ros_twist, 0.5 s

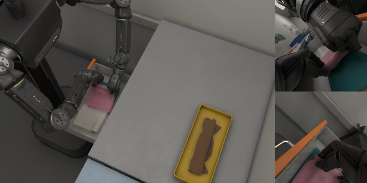R 259 83 780, 0 -20 -98, 0 98 -20, 1, tips 12 28 104, 20 41 105, 5 43 105, -9 36 47, -18 35 42. L 361 82 779, 0 -19 -98, 0 98 -19, 0, tips 12 -29 106, 20 -41 105, 5 -43 105, -8 -36 47, -18 -35 42. Base. Camera 806 -530 2172, -20 42 -88, 91 42 -1

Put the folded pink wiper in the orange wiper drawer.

right_twist: {linear: {x: 0.001, y: 0.027, z: -0.037}, angular: {x: 0.10, y: 0.00, z: 0.00}}
right_gripper: {position: 0.000}
right_thumb: {thumb_x: 0.000, thumb_y: 0.000, thumb_z: 0.000}
right_index: {index_x: 0.000, index_y: 0.000, index_z: 0.000}
right_middle: {middle_x: 0.000, middle_y: 0.000, middle_z: 0.000}
right_ring: {ring_x: 0.000, ring_y: 0.000, ring_z: 0.000}
right_little: {little_x: 0.000, little_y: 0.000, little_z: 0.000}
left_twist: {linear: {x: 0.000, y: 0.029, z: -0.039}, angular: {x: 0.09, y: -0.01, z: 0.00}}
left_gripper: {position: 0.000}
left_thumb: {thumb_x: 0.000, thumb_y: 0.000, thumb_z: 0.000}
left_index: {index_x: 0.000, index_y: 0.000, index_z: 0.000}
left_middle: {middle_x: 0.000, middle_y: 0.000, middle_z: 0.000}
left_ring: {ring_x: 0.000, ring_y: 0.000, ring_z: 0.000}
left_little: {little_x: 0.000, little_y: 0.000, little_z: 0.000}
cmd_vel: {linear: {x: 0.000, y: 0.000}, angular: {z: 0.000}}
